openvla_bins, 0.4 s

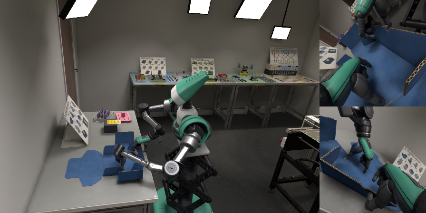R -156 318 1585, -35 89 31, -91 -24 -33, 23, tips 16 14 108, 18 61 108, 6 44 74, -9 41 66, -21 39 59. L -247 398 1517, -7 91 41, 3 41 -91, 66, tips 15 10 123, 15 -99 125, 7 -44 74, -9 -41 66, -21 -39 60. Base. Camera 1845, 7 -92 -40

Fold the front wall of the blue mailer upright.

133 129 130 139 146 87 51 128 128 128 129 122 127 128 128 128 128 128 128 128 128 128 128 128 128 128 128 128 137 128 128 128 128 128 128 128 128 128 128 128 128 128 128 128 128 128 128
